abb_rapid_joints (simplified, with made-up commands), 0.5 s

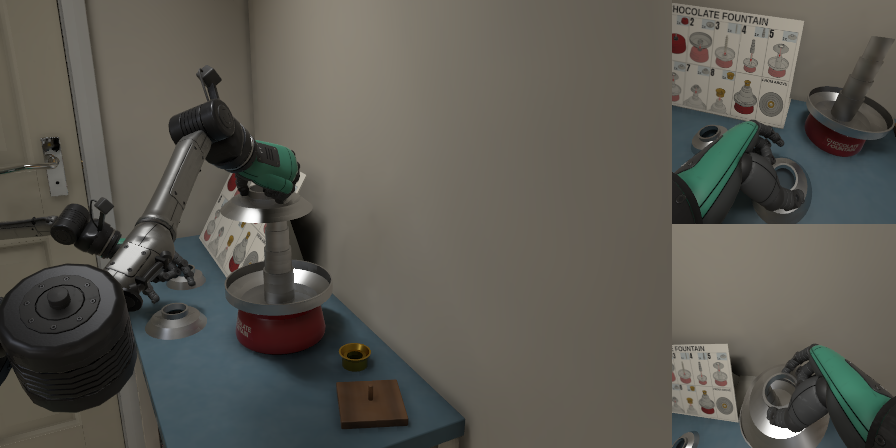R joints 87 34 -61 95 -122 63 -94, 628 0 314, 14 69 -71, 98 -21 -1, 34, tips 15 13 124, 16 78 125, 6 45 63, -10 42 56, -22 42 51. L joints 3 55 -10 126 33 -46 81, 503 206 78, 29 -61 -74, -91 -42 -1, 48, tips 16 -4 124, 15 -90 125, 7 -43 74, -10 -40 66, -21 -39 60. Torso joints 222. Base. Camera 302 -835 567, 45 83 -33, 88 -48 0
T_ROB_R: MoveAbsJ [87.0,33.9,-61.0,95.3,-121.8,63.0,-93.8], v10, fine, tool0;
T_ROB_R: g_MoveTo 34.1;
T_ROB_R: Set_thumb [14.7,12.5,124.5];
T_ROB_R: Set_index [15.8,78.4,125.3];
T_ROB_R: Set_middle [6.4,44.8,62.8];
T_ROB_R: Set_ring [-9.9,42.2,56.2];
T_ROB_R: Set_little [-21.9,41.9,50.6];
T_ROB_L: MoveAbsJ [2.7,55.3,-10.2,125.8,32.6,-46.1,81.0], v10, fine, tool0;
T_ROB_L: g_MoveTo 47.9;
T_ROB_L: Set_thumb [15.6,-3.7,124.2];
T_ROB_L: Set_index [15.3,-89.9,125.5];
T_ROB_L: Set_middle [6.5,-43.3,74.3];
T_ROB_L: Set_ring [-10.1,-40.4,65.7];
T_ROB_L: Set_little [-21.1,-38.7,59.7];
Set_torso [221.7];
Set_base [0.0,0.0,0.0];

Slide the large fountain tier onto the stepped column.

T_ROB_R: MoveAbsJ [88.8,19.7,-65.4,79.1,-127.4,58.4,-93.7], v200, fine, tool0;
T_ROB_R: g_MoveTo 18.9;
T_ROB_R: Set_thumb [16.9,39.9,119.4];
T_ROB_R: Set_index [17.4,53.2,119.8];
T_ROB_R: Set_middle [6.4,44.8,62.7];
T_ROB_R: Set_ring [-10.0,42.4,56.1];
T_ROB_R: Set_little [-21.4,41.5,50.9];
T_ROB_L: MoveAbsJ [2.4,54.6,-10.8,125.1,31.7,-45.5,80.7], v20, fine, tool0;
T_ROB_L: g_MoveTo 48.0;
T_ROB_L: Set_thumb [15.5,-4.3,124.2];
T_ROB_L: Set_index [15.4,-89.7,125.4];
T_ROB_L: Set_middle [6.6,-43.3,74.4];
T_ROB_L: Set_ring [-10.1,-40.6,65.2];
T_ROB_L: Set_little [-20.8,-38.6,59.7];
Set_base [-0.2,0.0,0.0];
